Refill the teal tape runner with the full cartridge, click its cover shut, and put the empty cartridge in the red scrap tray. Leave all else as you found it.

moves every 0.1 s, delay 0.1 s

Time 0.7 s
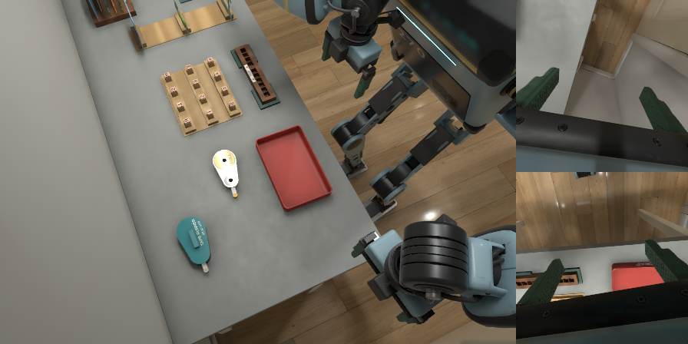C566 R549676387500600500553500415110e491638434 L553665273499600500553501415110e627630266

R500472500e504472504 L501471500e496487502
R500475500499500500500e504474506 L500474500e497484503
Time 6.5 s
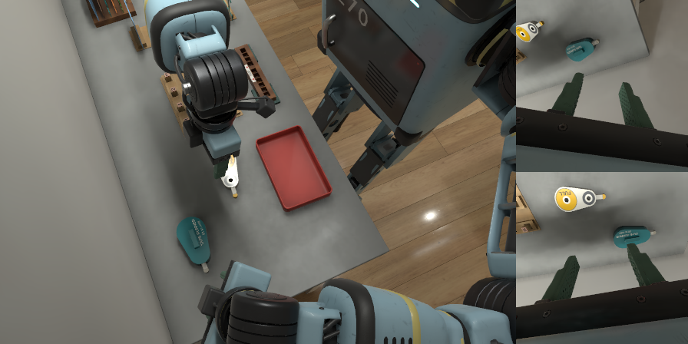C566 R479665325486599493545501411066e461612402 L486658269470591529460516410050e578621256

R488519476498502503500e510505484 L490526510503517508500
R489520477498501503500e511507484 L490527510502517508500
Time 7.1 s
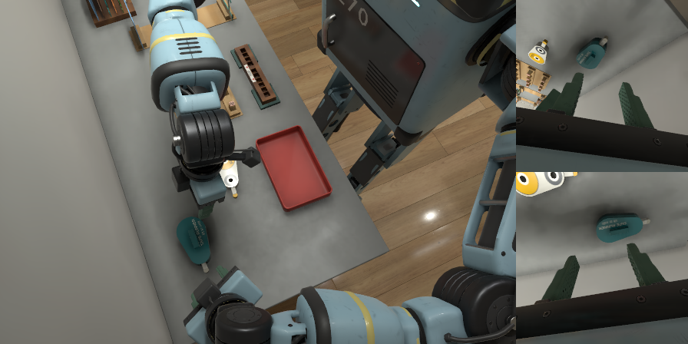C566 R472680311481598492542501409066e469618391 L480678275470583547426510433050e572633261

R490524481498501502500 L491542510502517508500
R491524482499501503500 L492542510502516508500
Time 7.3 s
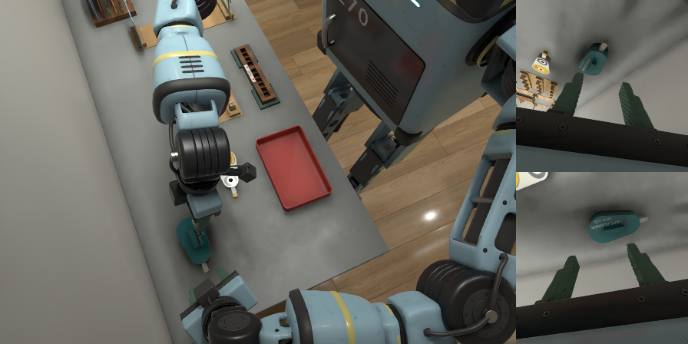C566 R470685307479597491541500409066e472621388 L478687277471580552418507444050e569638265

R492522483499501502500 L492538509502515507500
R494516487499501502500 L494529507501512505500
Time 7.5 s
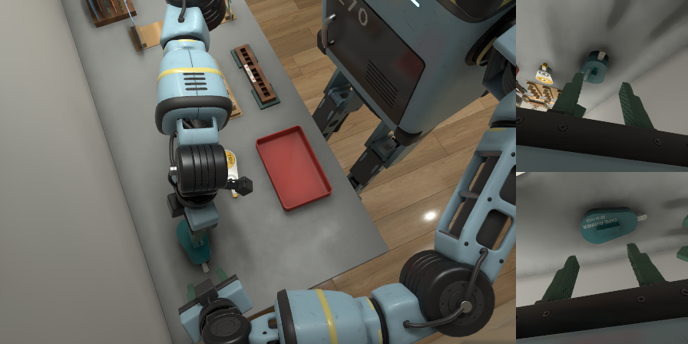C566 R469690303478597491541501409066e476624385 L476695279473578557412503453050e564642269

R496510492 L496519504501508504500
R498505496499500501500 L499510502
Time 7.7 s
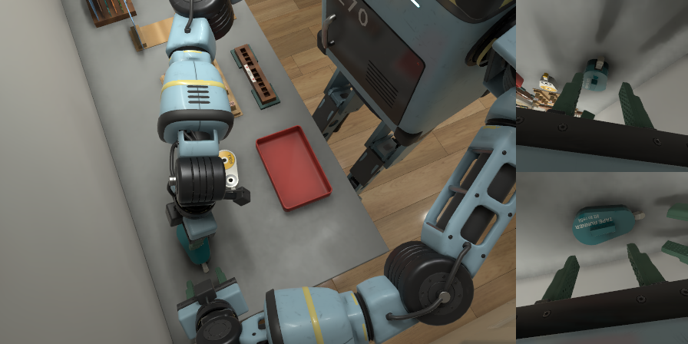C566 R468693301477597490540501408066e479625383 L475700280474576559409501459050e561643272

hold
hold
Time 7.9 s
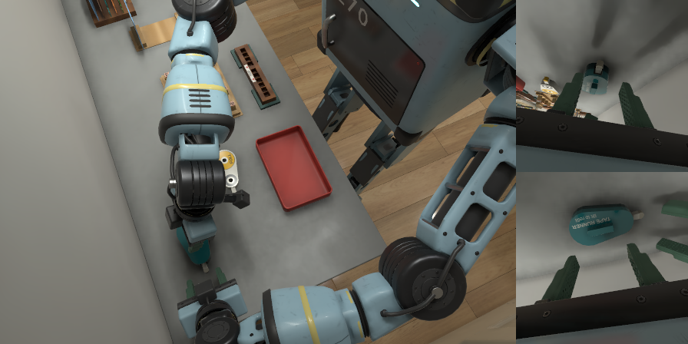C566 R467693301476597490540500408066e479625383 L475701280474576559408500460050e561644272

hold
R500505500500500500492 L499504502499500500482
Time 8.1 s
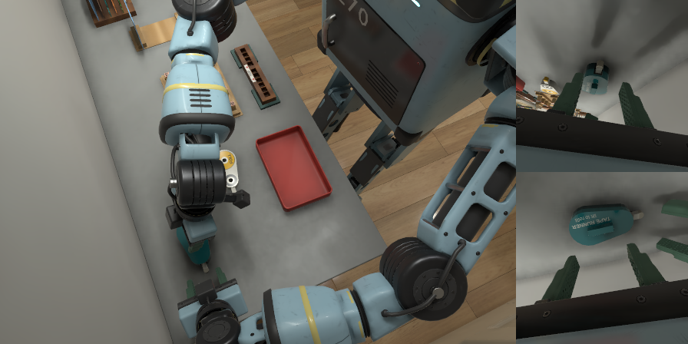C566 R467693301476597490540500408066e479625383 L475701280474576559408500460050e561644272

R500511500 L499508505
R501519499 L499513508
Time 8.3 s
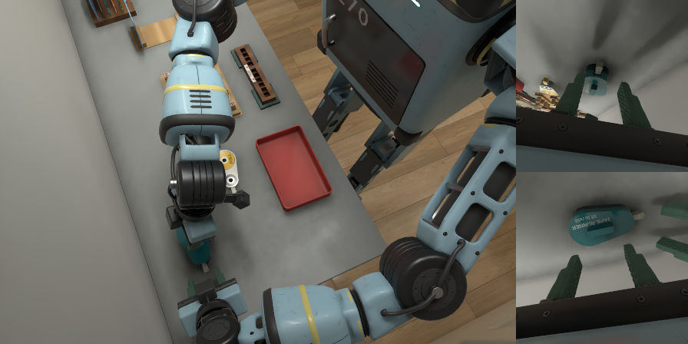C566 R467695301476597490540500408058e479626382 L475702281474577559408500460032e561645273

R502524499 L499516509500501500500
R502524499 L499517509
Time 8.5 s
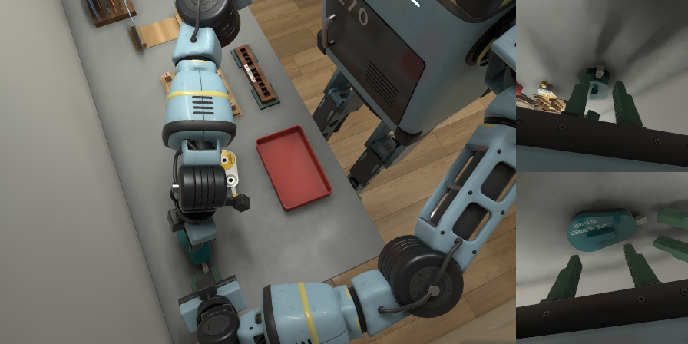C566 R468700301476597490540500408058e481629382 L475706283475577559408500460032e560646274

R501520499499500500500e507507497 L498514507
R500513500e504504498 L498509505
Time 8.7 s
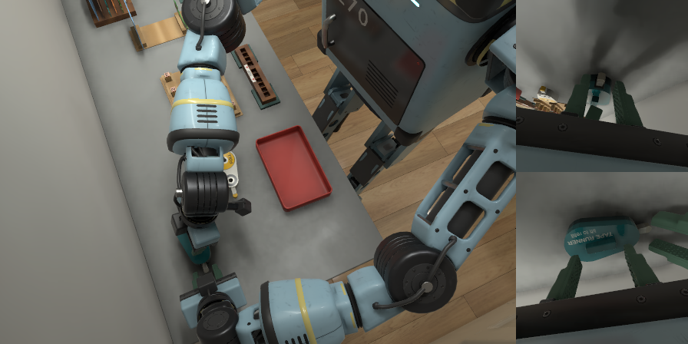C566 R468706301476597489540500408058e483631381 L474709285475577559408500461032e559647276

R500507500e503503498 L499505503
R500504500e502502499
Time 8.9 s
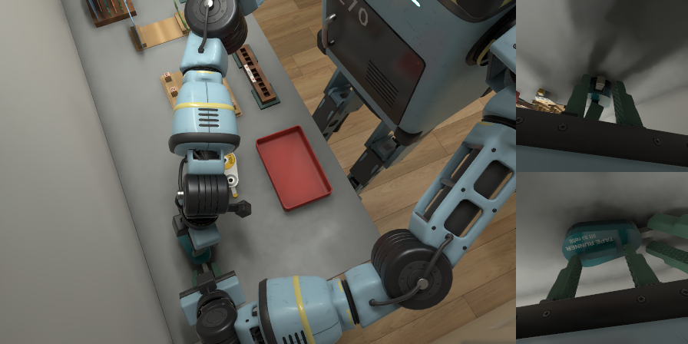C566 R468707301476597489540500408058e484632381 L474710286475577559408500461032e559648276

Re500500499 L500501500
hold
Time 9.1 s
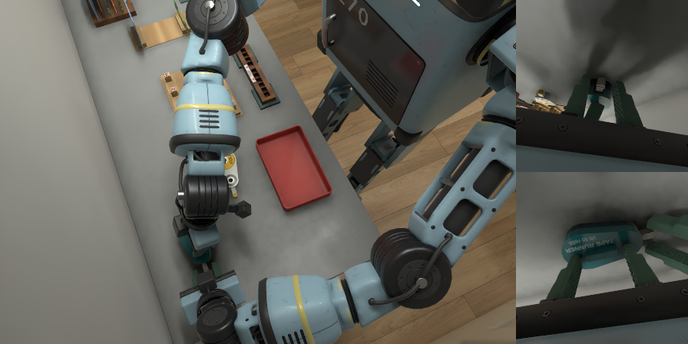C566 R468707301476597489540500408058e484632381 L474710286475577559408500461032e559648276

hold
R500500500500500500460 L500499500500500500468
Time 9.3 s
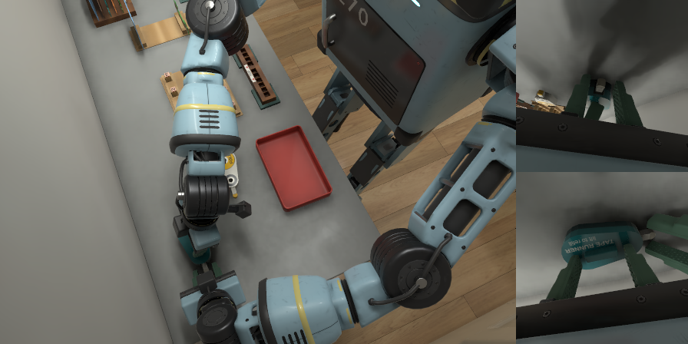C566 R468707301476597489540500408058e484632381 L474710286475577559408500461032e558648276

R500500500500500500460
R500500500500500499460
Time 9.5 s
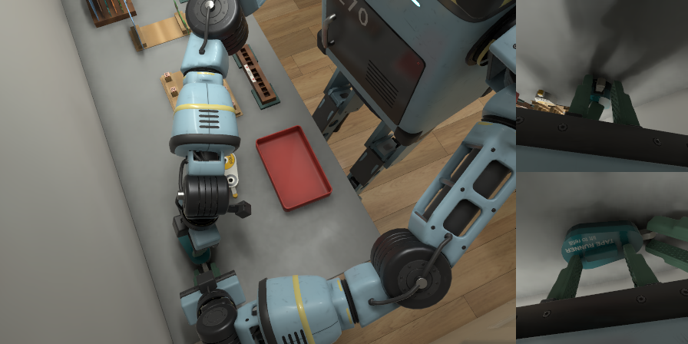C566 R468707301476597489540500408042e484632381 L474710286475577559408500461012e559648276

R500500500500500500460
R500499500500500500490
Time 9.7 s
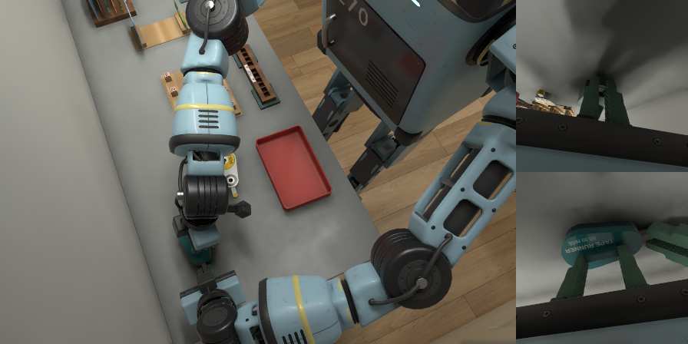C566 R468707300477597489540499408040e484632381 L474710286475577559408500461010e559648276

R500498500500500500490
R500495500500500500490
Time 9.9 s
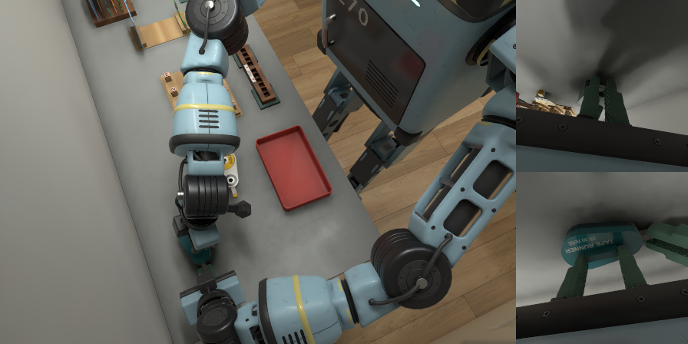C566 R468707301477597489540499408040e484632381 L474710286475577559408500461009e559648276

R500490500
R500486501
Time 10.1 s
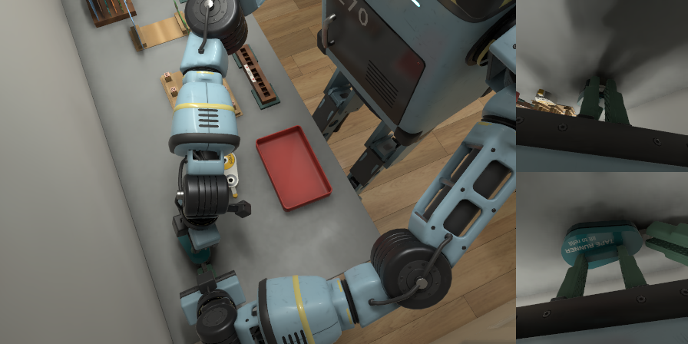C566 R468705300476597489540499408040e483631381 L474710285475577559408500461009e559648276

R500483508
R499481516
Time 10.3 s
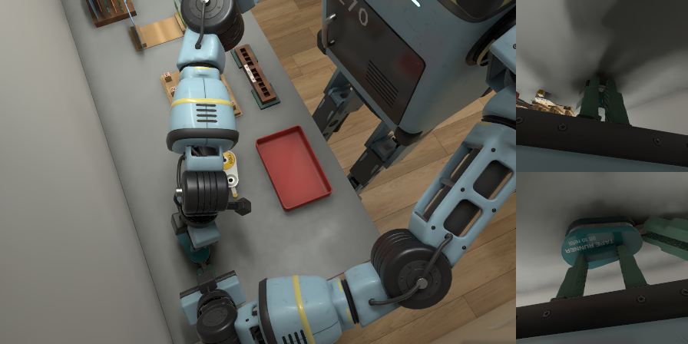C566 R468701302476597489540500408041e480629383 L474710285475577559408500461009e559648276

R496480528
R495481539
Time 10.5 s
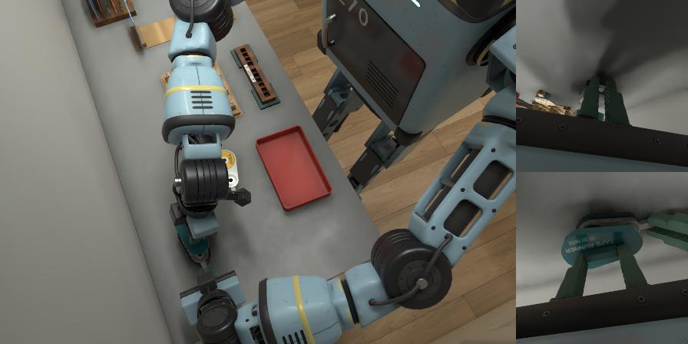C566 R467697307476596489540499408041e473627389 L474710285475577559408500461009e559648276

R494481546e465487542
R494482548e469487542
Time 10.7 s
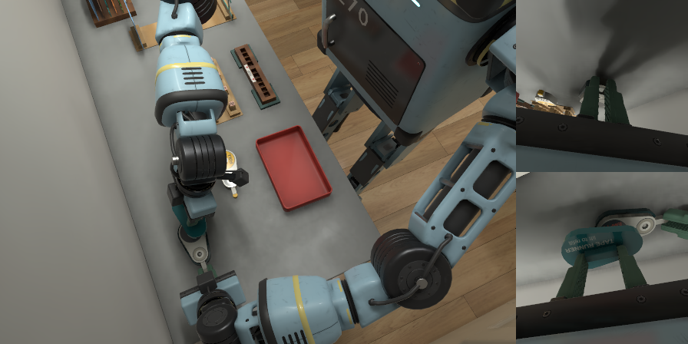C566 R466692319476596488540499409040e466625398 L474710286475577559408500461009e559648276

R494483547e474488542
R495486543
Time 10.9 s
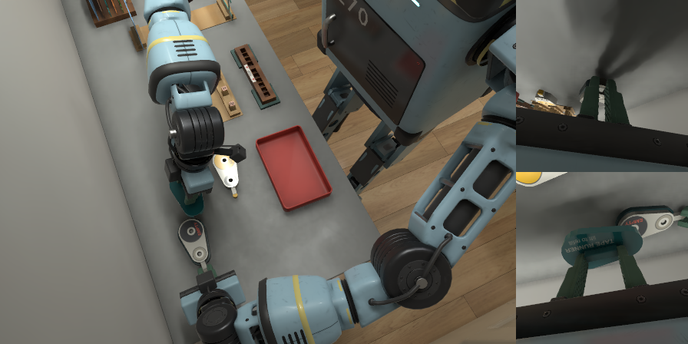C566 R465689327476596488540499409040e460622408 L474710286475577559408500461009e559648276

R496489533 L500500500
R498493522
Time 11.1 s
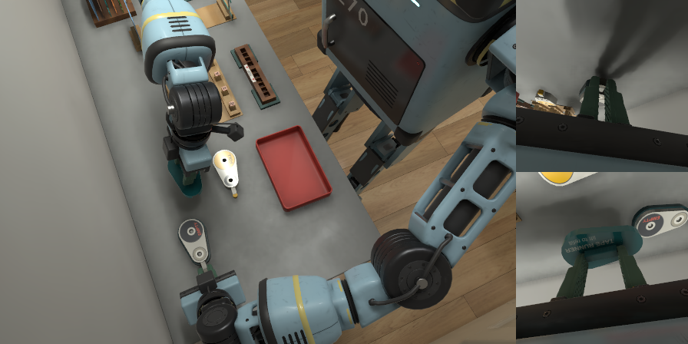C566 R464686335476596488540499408040e457620415 L474710286475577559408500461009e559648276

R499496511
hold
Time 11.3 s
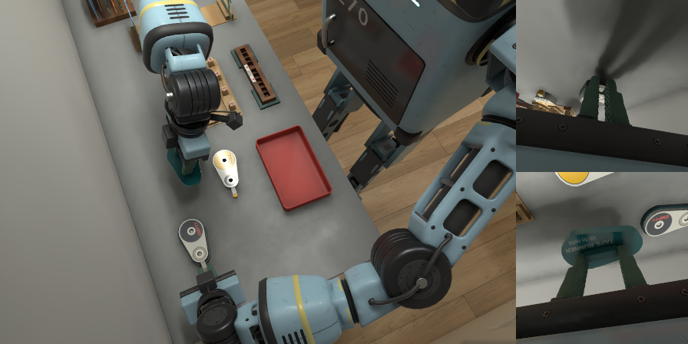C566 R464685337476597489540499408040e456620417 L474710286475577559408500461009e559648276

hold
hold
L500496500
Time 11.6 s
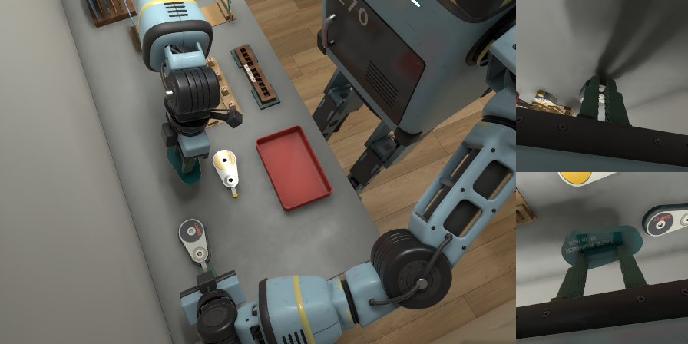C566 R463685337476597489540499408040e456620417 L474710286475577559408500461009e559648276

L500492500
L502486500
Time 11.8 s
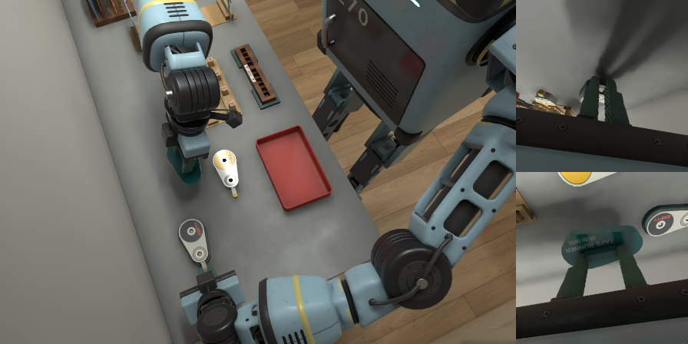C566 R463685337477597489540499408040e456620417 L474709286475577559408500461009e559648275

L506482500
L516482501e525495482
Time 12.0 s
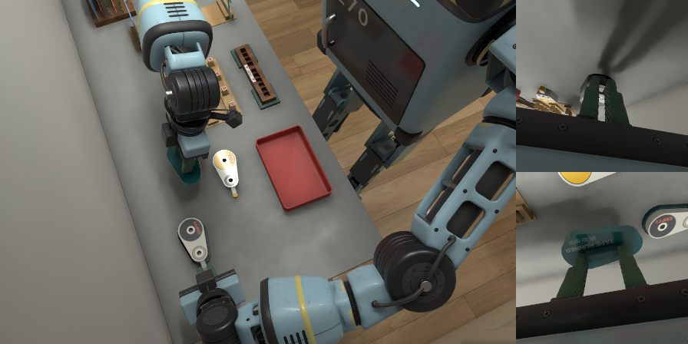C566 R463685337477597489540499408040e456620417 L475706286475577559408500461009e562647273

L528485503
L541491504
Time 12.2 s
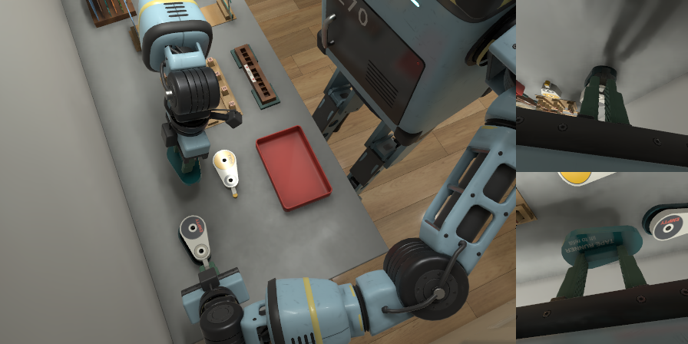C566 R463685337477597489540499408040e455620417 L479702286475577558408500460009e569646268

L548495504
L551500504
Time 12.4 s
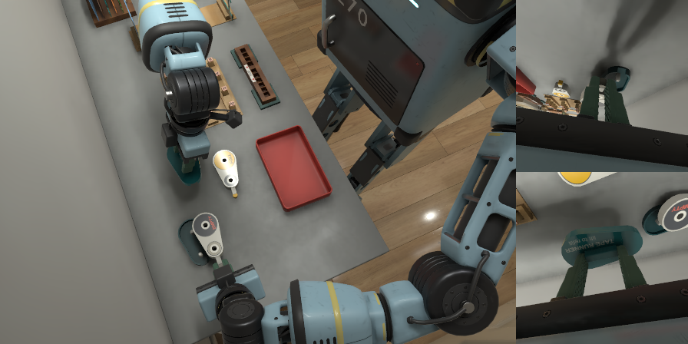C566 R463685337476597489540499408040e455620417 L488701287475577558408500460009e581646264

L550504505
L543511504
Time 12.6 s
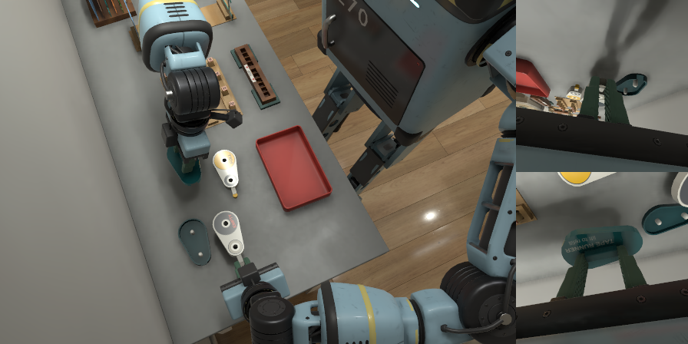C566 R463685337476597489540499408040e455620417 L499701288475577559408500460009e592646262

L534517503e531497497
L523520502
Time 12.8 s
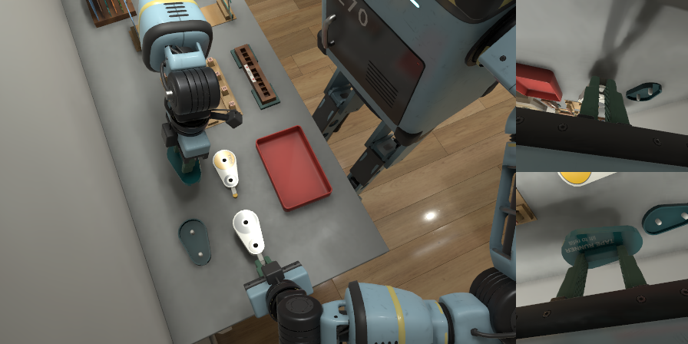C566 R464685337476597489540499408040e456620417 L508704289475577559408500460009e598646261

L513519501500500500500
L505515501
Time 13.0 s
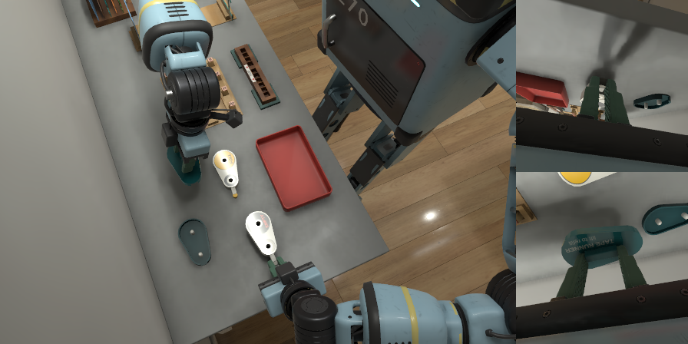C566 R463685337476597489540499408040e456620417 L512708289475577559408500460009e601646262

L501509500
hold
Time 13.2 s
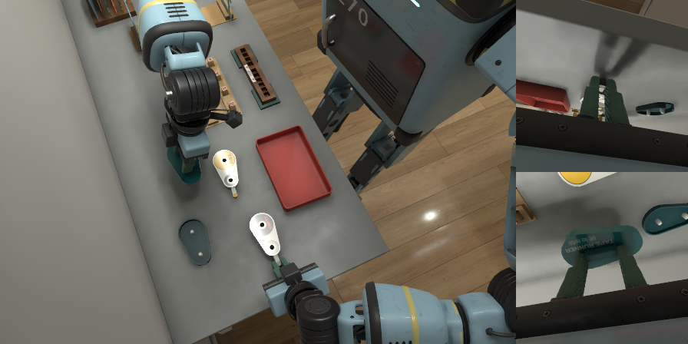C566 R463685337477597489540499408040e456620417 L513711289475577559408500460009e601647262

hold
hold
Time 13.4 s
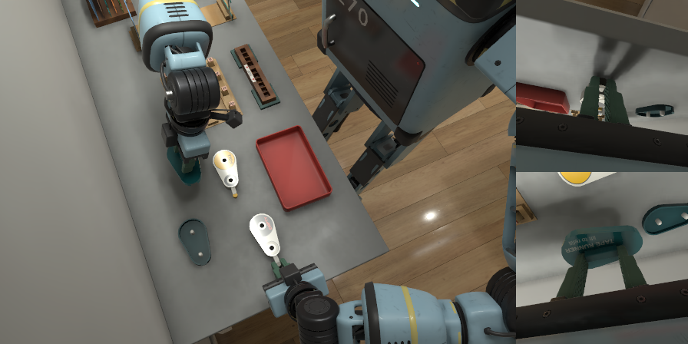C566 R463685337476597489540499408040e456620417 L513711289475577559408500460009e601647262

L500501500500500500525
hold
hold
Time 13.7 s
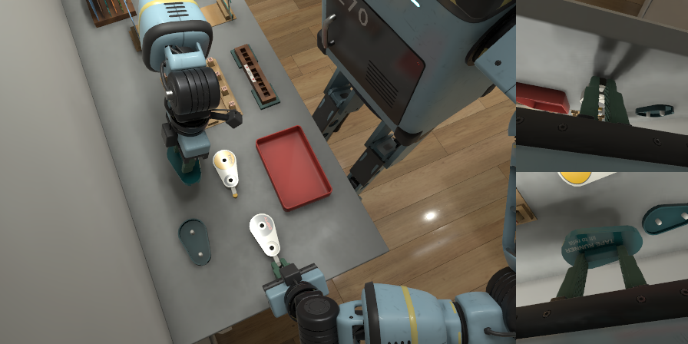C566 R463685337476597489540499408040e456620417 L513711289475577559408500460016e601647262

hold
hold
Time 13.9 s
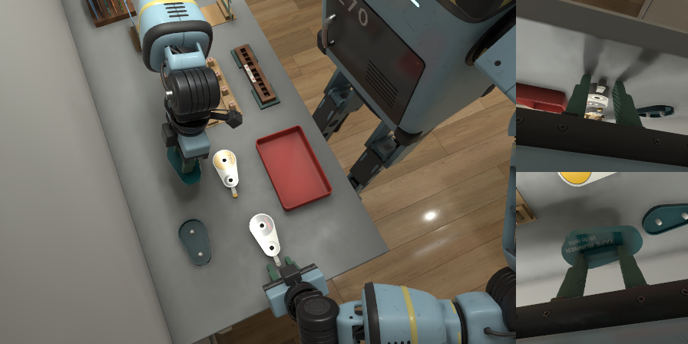C566 R463685337477597489540499408040e456620417 L513711289475577559408500460034e601647262

hold
L500497501
L500491501
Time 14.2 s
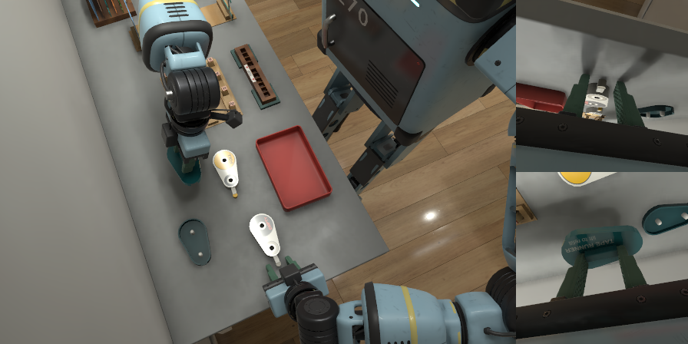C566 R463685337476597489540499408040e456620417 L513711289475577559408500460034e601647262

L497483504
L492475510500501500500
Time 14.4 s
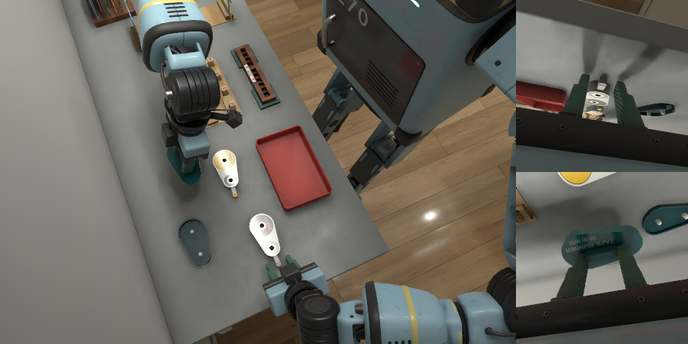C566 R463685337476597489540499408040e456620417 L513709290475577559408500460034e601646262

L486473519500502500500
L479478530500503500500
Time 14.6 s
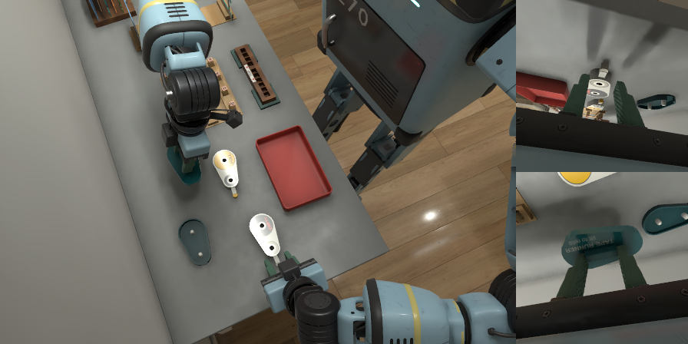C566 R464685337476597489540499408040e456620417 L511703292475577559408500461034e599645261

L474486539500503500500
L470494544500504500500e465508508
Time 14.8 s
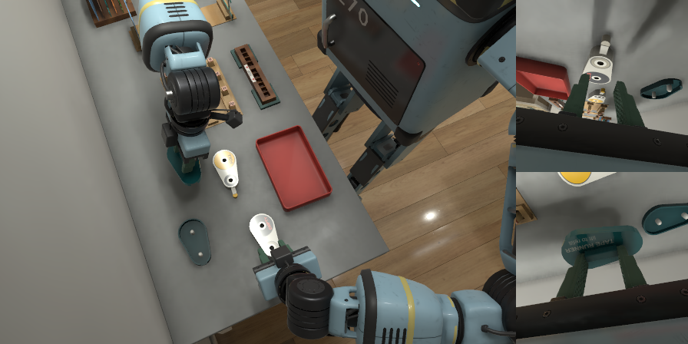C566 R463685337476597489540499408040e456620417 L506699300476577560407500463034e593646262

L470500544500504500500
L471503541500503500500
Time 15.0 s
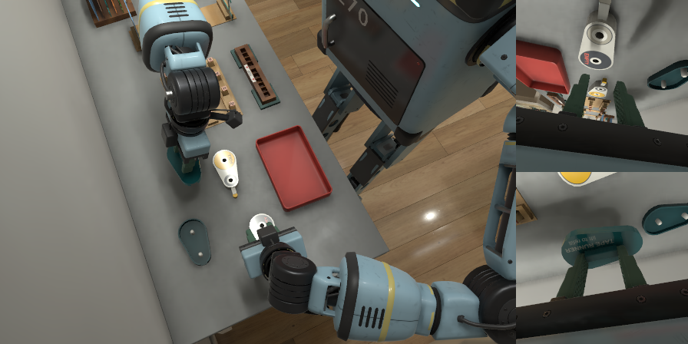C566 R463685337477597489540499408040e456620417 L499698309478577560406500466034e585648265

L477503534500502500500
L485504524500502500500
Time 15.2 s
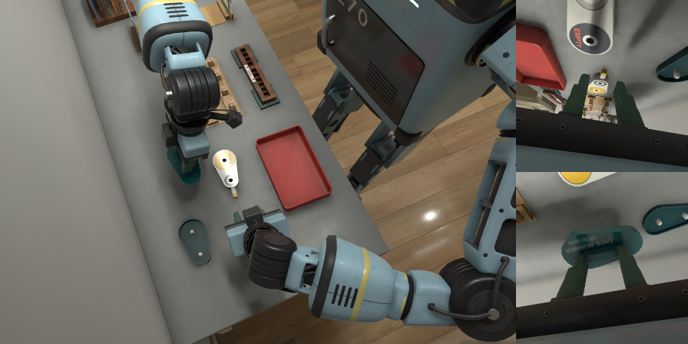C566 R463685337476597489540499408040e455620417 L493699318480577561405500468034e578651268

L492503513
hold
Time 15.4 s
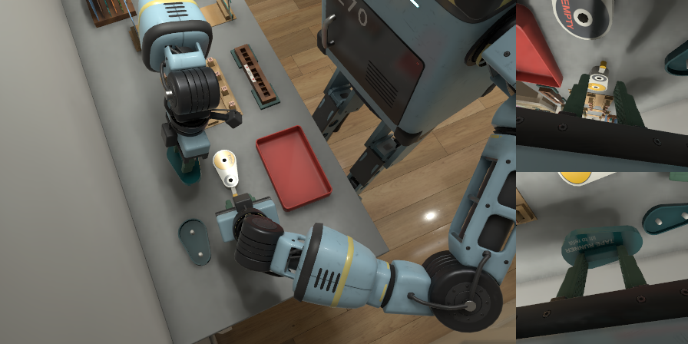C566 R463685337476597489540499408040e455620417 L491699322481577561405500470034e575652270

L499500500
hold
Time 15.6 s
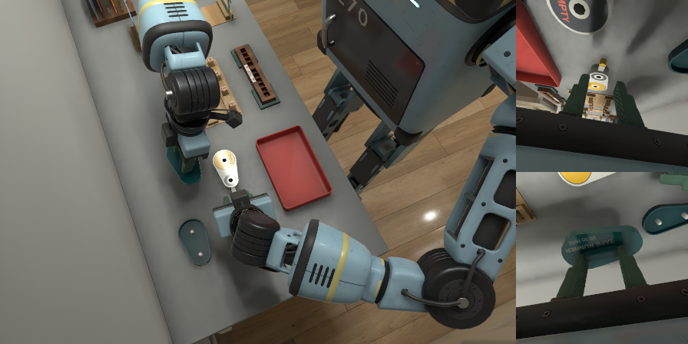C566 R463685337476597489540499408040e455620417 L490700323481577561405500470034e575652270

hold
L500504502
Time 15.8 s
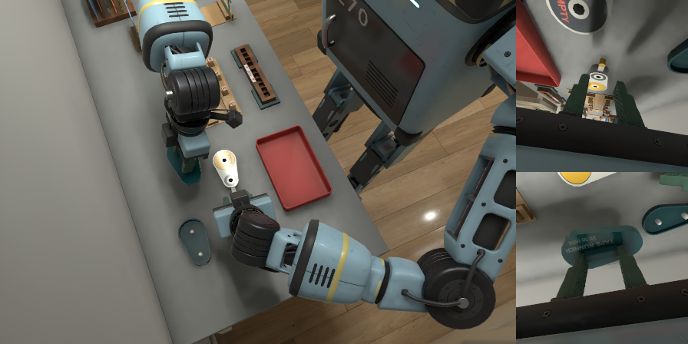C566 R463685337476597489540499408040e456620417 L490699323481577561405500470034e575652270

L499509505
L498516509
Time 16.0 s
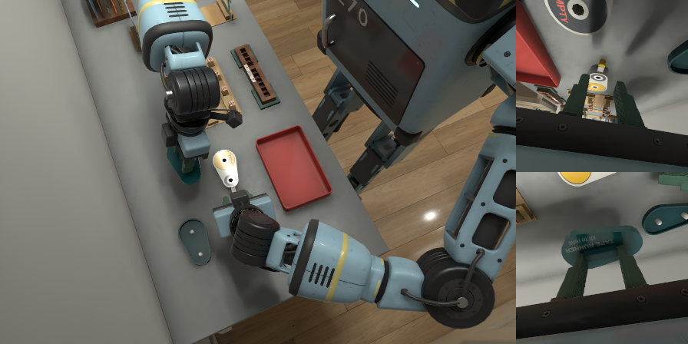C566 R463685337476597489540499408040e456620417 L490701324481577561405500469034e575653270

L498519511500500501500
L498520511
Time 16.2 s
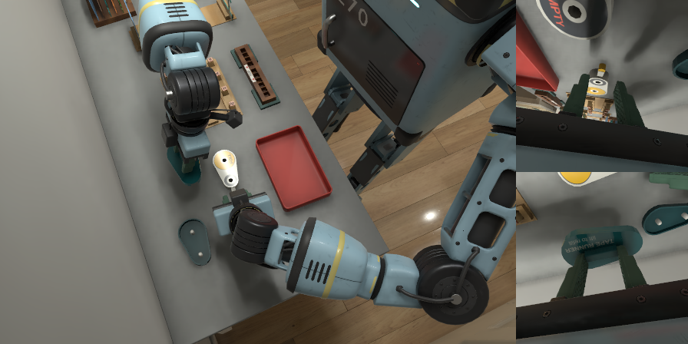C566 R463685337476597489540499408040e456620417 L489705326480577561405500470034e574655272

L498516508
L498511506
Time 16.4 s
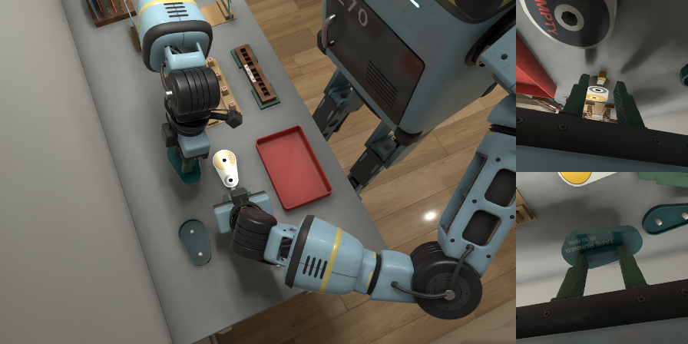C566 R463685337476597489540499408040e455620417 L489709328480577561405499470034e574656274

L499507503
hold
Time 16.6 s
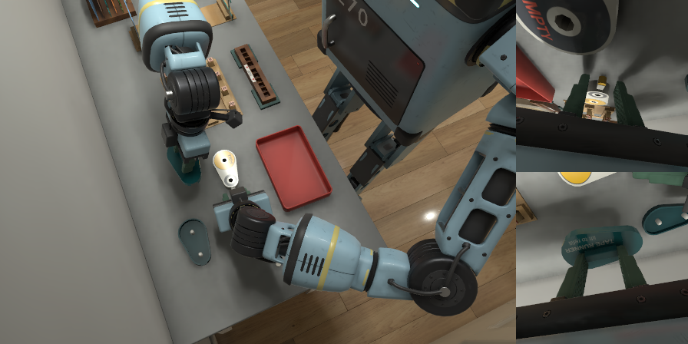C566 R463685337476597489540499408040e455620417 L489711329480577561405499469034e573657275

hold
hold
L500500500500500500466
